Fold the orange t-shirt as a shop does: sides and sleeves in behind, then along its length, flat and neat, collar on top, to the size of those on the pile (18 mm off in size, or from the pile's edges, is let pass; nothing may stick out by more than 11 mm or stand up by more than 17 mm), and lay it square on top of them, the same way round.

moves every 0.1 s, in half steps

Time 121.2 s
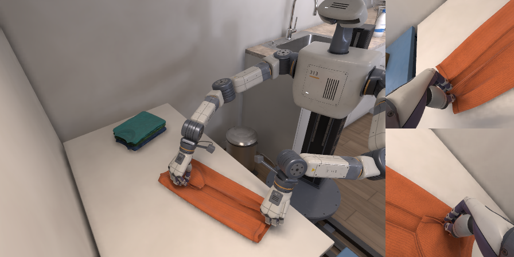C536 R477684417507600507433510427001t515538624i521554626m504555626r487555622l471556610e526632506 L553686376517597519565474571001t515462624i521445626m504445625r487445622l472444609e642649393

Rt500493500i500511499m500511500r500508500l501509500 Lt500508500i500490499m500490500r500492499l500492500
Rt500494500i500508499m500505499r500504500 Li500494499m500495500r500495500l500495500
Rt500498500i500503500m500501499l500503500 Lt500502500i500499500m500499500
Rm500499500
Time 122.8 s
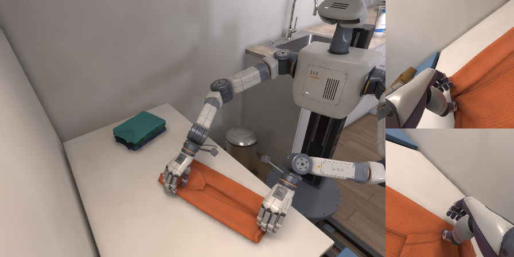C536 R471683409483597481435475429036t514521624i521572625m504572625r487573622l472575609e524636514 L547685369483597481565525571036t515479624i521428626m504428625r487427622l473425609e654656391

R487494487494500506500 L489496488494500504500
R489490486 L492488490
R492482490 L494478492
R496474494 L496468494
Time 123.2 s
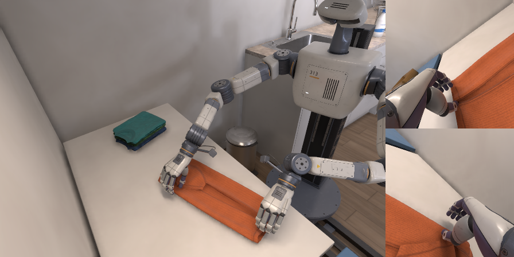C536 R469681407481596479435472429036t514521624i521572625m504572625r487573622l472575609e525636511 L545682368482596480565527571036t515479624i521427626m504428625r487427622l472425609e653656391

R500464500 L500460498e496478490
R502456504 L502452502e497476488
R504462506 L502460502e498482492
R502480504 L500478502e498492496
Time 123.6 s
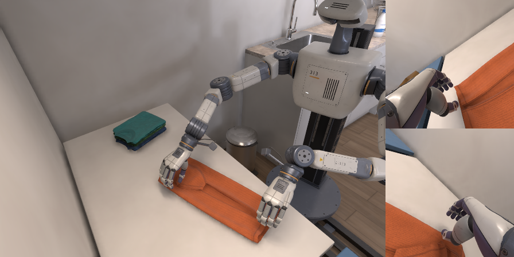C536 R469673408481596479435472429036t514521624i521572625m504572625r487573622l472575609e524633512 L545673368482596480565527571036t515479624i521427626m504428625r487427622l472425609e652652389

hold
R500502500
hold
hold
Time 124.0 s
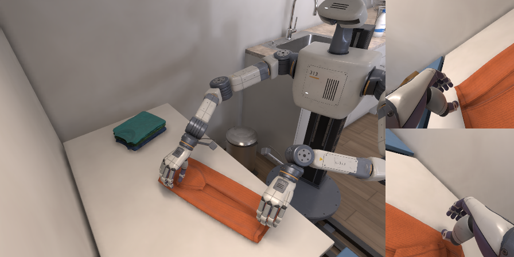C536 R469673408481596479435472429036t514521624i521572625m504572625r487573622l472575609e524632513 L545674368482596480565527571036t515479624i521427626m504428625r487427622l472425609e652651389

hold
L500500500
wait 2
R510498500502506498500t501501500r500499500l500499500 L498498504500510500500
R520498499502512496500r500498500 L496496506500520496500t500499500i500501500
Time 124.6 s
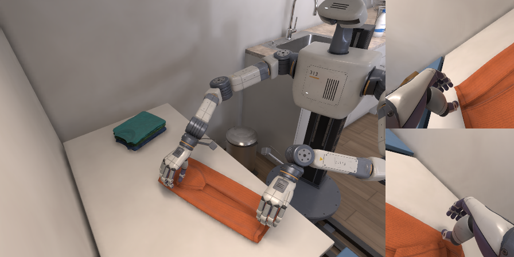C536 R470673408481596480434473430036t515521624i521572625m504572625r487573622l472575609e524632513 L545673368481596480567527569036t515479624i521427626m504428625r487427622l472425609e652651389

R528496497502514496500t501506500i500498500m500499500 L496496508502528494500
R528498499502516494500t500500501i500501500m500499500l500499500 L496496510502530494500
R528498499504516494500t500505500i500497500m500498500 L495498512502532494500
R530498499504516494500t500499500i500501500m500499500r500499500l500498500 L495498512502532494500m500501500
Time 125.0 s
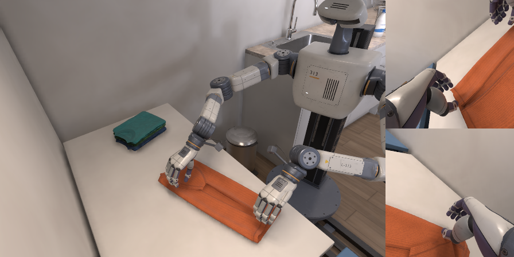C536 R476673408483597483426476437032t515524625i521572625m504571625r487571622l472574609e524632512 L544673370482597485581524554035t515478624i521428626m504428625r487427622l472425609e654649387

R532498499504518494500i500498500m500499500 L493500512502534492500
R534500498504520494500t499500500i500501500r500499500e503490486 L493500512502536492500
R534500498504520492500t499500500i500498500m500499500 L493502514502538492500
R536500498504520492500i500501500r500499500l500499500 L495504512502538492500r500501500l500501500
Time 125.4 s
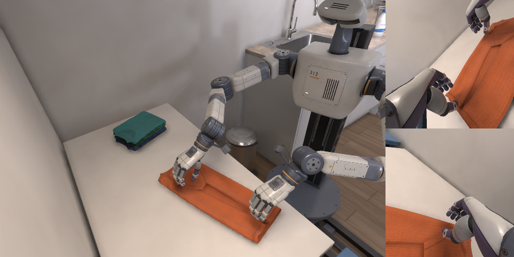C536 R483673408486598488417481448031t515525624i521571625m504570625r487570622l472572609e525631509 L543673373484598490593518532035t515478624i521428626m504429625r487427622l472425609e654646386

R536502498504518492500t501505499i500497500m500499500 L495506512502538492500
R536504498506518494500t500501500m500498500r500498500l500498500 L493506512502538494500
R534506498506520494500t501505499m500499500 L493510512502538492500
R534506498504520494500t500498500i500501500 L492512510502538492500t500499500i500501500e480486505
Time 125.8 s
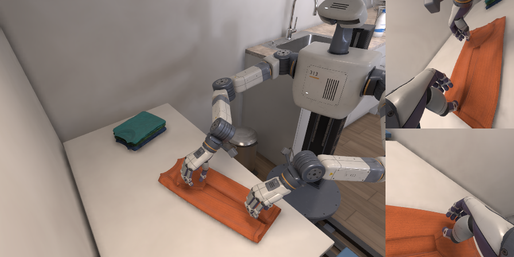C536 R490673408489599493410487459026t515527624i521568625m504568625r487569622l472571609e527631505 L541674376488599495599512506035t515478624i521428626m504429625r487428622l472426609e652644386

R532508499504520492500t500504499i500498499m500499499 L494512508502536492500
R532510501504520492500t500497501i500501500m499500500r500499500l500499500 L494512508500536494500
R530514501504518494500t500504500i500497500m500499500 L496514508500536494500
R528516501504518494500t500499501i500498501m500498501r500499500l500498500 L496514504502534492500m500501500r500501500
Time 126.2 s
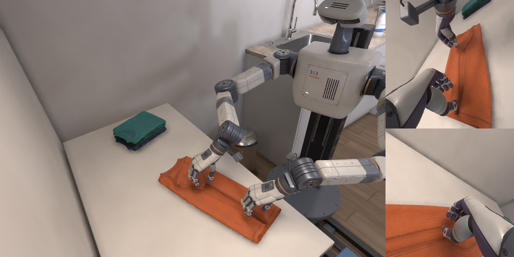C536 R497675408493600496404492472025t515528624i521568625m504568625r487568622l472570609e529632501 L540677378492600498598507480033t515477624i521429626m504429625r487428622l472426609e646642388

R524518501504516494500t500504499i500499500m500499500r500499500 L496512504502532492500
R520518501504516494500t500499500r500499500 L496512504502532494500
R518520501504514494500i500499500m500499500r500499500 L496512504500530494500
R516520499504514494500 L498512502500526494500
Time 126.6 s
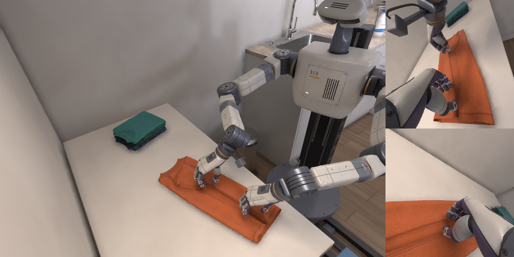C536 R502679408497600499401497483022t515529624i521566625m504567625r487566622l472568609e532633497 L540680379497600500591503459033t515477624i521429626m504430625r487429622l472426609e639640391

R508518500 L498512502
R502514498 L500514500
R498516500 L500516500500500500500
R500518500 L500518498
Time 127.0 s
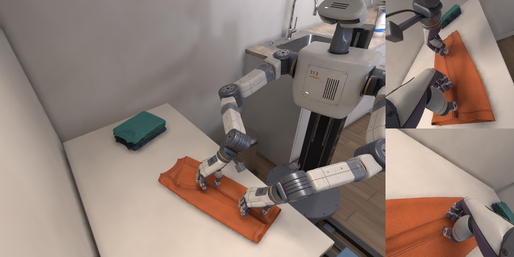C536 R503682408499600500401499487022t515529624i521565625m504566625r487566622l472568609e533635495 L540682379498600501588502453033t515477624i521429626m504430625r487429622l472426609e636640393

R500520500 L500520498
R500520500 L500520500
R500518500 L500518502
R500514500 L500514500
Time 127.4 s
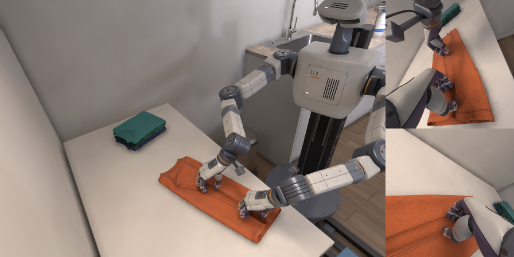C536 R502686408499600500401499487022t515529624i521565625m504566625r487566622l472568609e534637495 L540686379498600501588502453033t515477624i521429626m504430625r487429622l472426609e636642394

R500508500 L500510500
hold
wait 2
Lt500499500
R500502500
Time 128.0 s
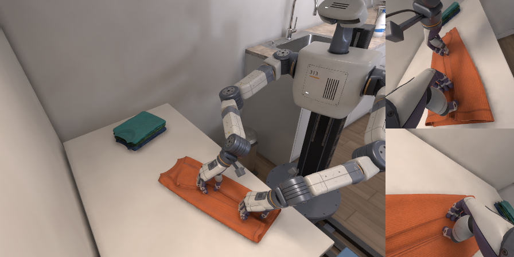C536 R503687408499600500401499487022t515529624i521565625m504566625r487566622l472568609e534637495 L540687379498600501588502453033t515477624i521429626m504430625r487429622l472426609e636642394

R500504500 L500502500
R500504500
R500504500 L500504500
R500504498500498500500 L502504502500498500500
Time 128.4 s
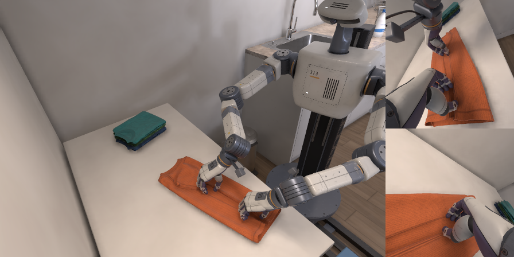C536 R503688408499600500401499487022t515529624i521565625m504566625r487566622l472568609e534638495 L540688379498600500588502453033t515477624i521429626m504430625r487429622l472426609e636642394

R500506496500492500500 L506504506500492500500
R500504494500486500500 L511504512500488500500t500499500
R498504494500484500500 L515504513500484500500
R498504492500484500500i500501500 L515504515502482500500
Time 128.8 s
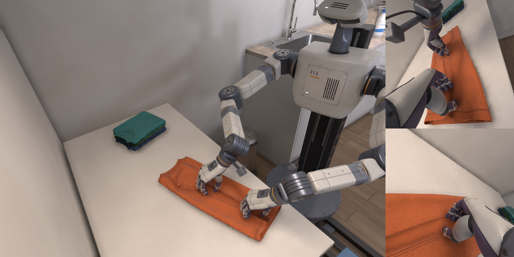C536 R502688407498600500403498478021t515528624i521564625m504565625r487566622l472568609e533638496 L542688381498600500592502461031t514476624i521429626m504430625r487429622l472426609e641645392

R498504492500482500500 L515504517502482500500
R500504490500480500500 L517506519502480500500t501501500
R500504490500478498500t500500501 L517506521500478500500
R499504488500476498500 L517506523500476500500
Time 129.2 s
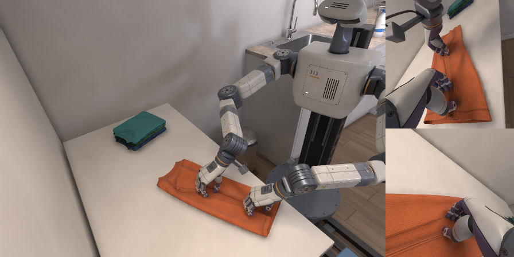C536 R502688405499600499407499464022t515528625i521565625m504565625r487566622l472568609e532638498 L545688385498600500597502475031t514476624i521429626m504430625r487429622l472426609e648648389

R499506488500476500500i501502501 L515506525500476500500t502502500
R500506492500482500500 L513504519502482500500m501499500
L506504510
Lt502502501
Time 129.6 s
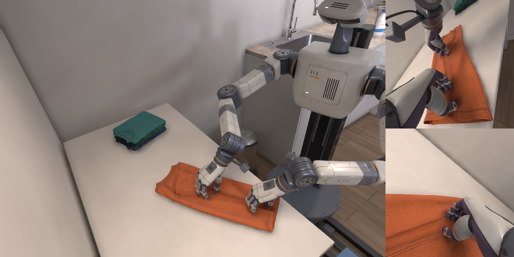C536 R502688404499600499411499454022t514528625i521565626m504565625r487566622l472568609e532638499 L547688389498600500599502485033t515477624i521429626m505429625r487429622l472426609e653650388

Rt501500499
hold
Ri500501500 Lm499500500
L500506500
hold
R498498500500500500500i500502500
R496488500500502502500
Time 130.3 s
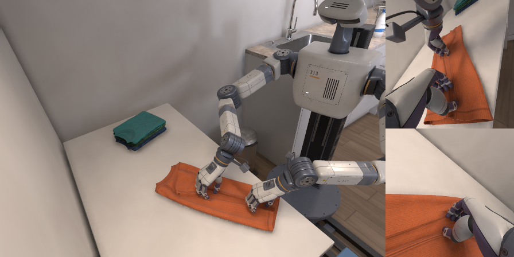C536 R502688404499600499411498454022t515528624i521565625m504565625r487566622l472568609e531638499 L547688389498600500599502485033t515477625i521429626m504429625r487429622l472426609e652650388

R492476504498504504500t500501500i500499500m500499500r500494500l500494500
R484468511498504506500t500507498i500495499m500498499 Lm500501500
R475466517496504508500t501513497i499492498m500496499
R463468524496506510500t500499501i500501500m500501500r500503500l500503500
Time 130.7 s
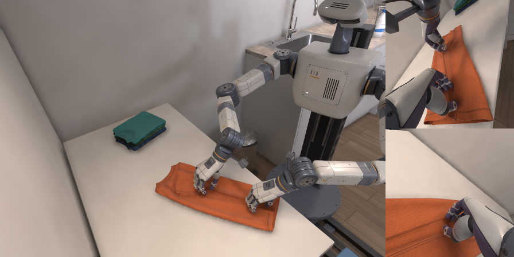C536 R499682406494600498410494457013t516534623i521562624m504563625r487561622l472563609e530636502 L547688389498600500599502485032t515477625i521429626m504429625r487429622l472426609e652650388

R457470528496506510500i500503501m500501501
R451474532496506510500
R448480534497508512500
R444486539497508512500e484490535
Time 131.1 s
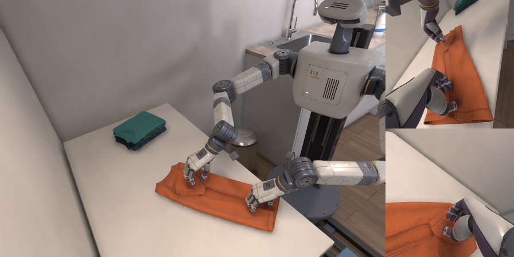C536 R489677412486599495409486462020t515529625i521565625m504564626r487565622l472567610e526635508 L547688389498600500599502485032t515477625i521429626m504430625r487429622l472426609e652650388

R444490539495508512500t500501500i500499500
R442492539495508512500t500501500 Lt502501500
R442496539495508512500 Lm501500500
R444500539497508512500
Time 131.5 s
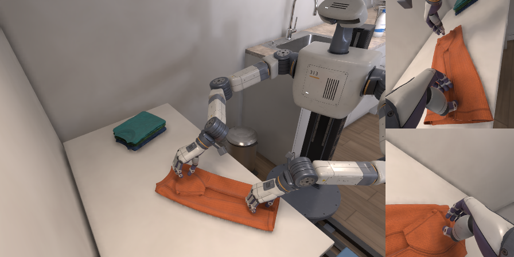C536 R477675420477597493408476468019t515530625i521564625m504564626r487565622l472567610e524634515 L547688389498600500599502485033t515477624i521429626m504430625r487429622l472426609e652650388

R446506537497506512500m500499500
R448508534497506512500
R451514532496506510500e495502522 Lt501501500
R459520528496506508500 Lm499500500
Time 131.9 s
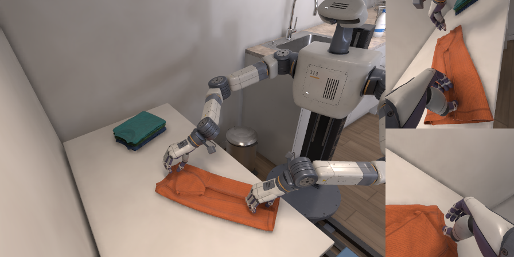C536 R466676427469595491409468472019t515530625i521564625m504564626r487565622l472567610e522635520 L547688389498600500599502485033t515477624i521429626m505430625r487429622l472426609e652650388

R467524522496506508500r500499500l500499500
R479528515496504508500
R488526507498504506500
Lm500499500
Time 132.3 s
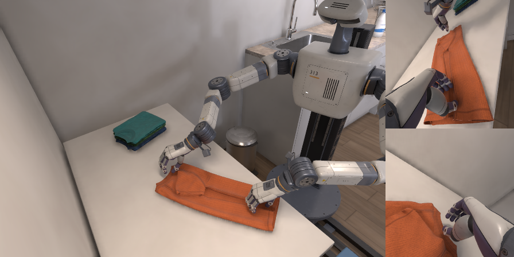C536 R461681431464593490410463476019t515530625i521564625m504564626r487564622l472566610e523638522 L547688389498600500599502485033t515477624i521429626m504430625r487429622l472426609e652650388

hold
hold
Lt501500501
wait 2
R500502500
Lm500501500
hold
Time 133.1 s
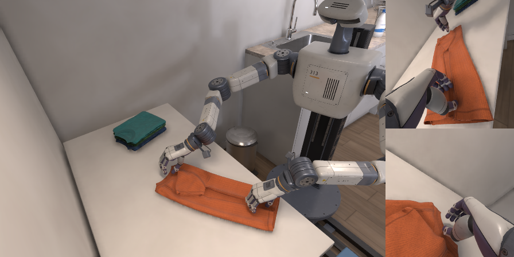C536 R461682431464593491410463476019t515530625i521564625m504564626r487564622l472566610e523638521 L547688389498600500599502485032t515477625i521429626m504429625r487429622l472426609e652649388

R500500500 L500504500
Re498502502 Lt501501500e500506498
R498498500e496506504 Le500512498
Re496512504 Le498516496
Re496516504 Le498518496
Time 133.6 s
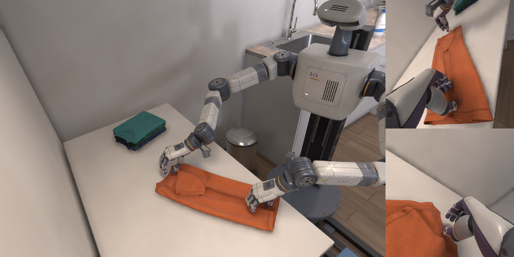C536 R461681431464593491410463476019t515530625i521564625m504564626r487564622l472566610e522639522 L547688389498600500599502485032t515477625i521429626m504430625r487429622l472426609e652651387

R500500498e496520504 Lt502501500e498522494
Re496522504 Le498524494
Re496524504 Le496524494
Re496524502 Le496524494
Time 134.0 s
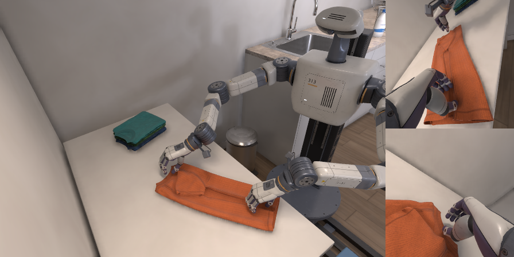C536 R461681431464593491410463476019t515530625i521564625m504564626r487564622l472566610e521644522 L547688389498600500599502485033t515477624i521429626m504430625r487429622l472426609e652655386

Re496524502 Le496524494
Re496524502 Lt502500500e496524496
Re498520502 Lm500499500e496520496
R500502500e498518502 L500504500e496518498
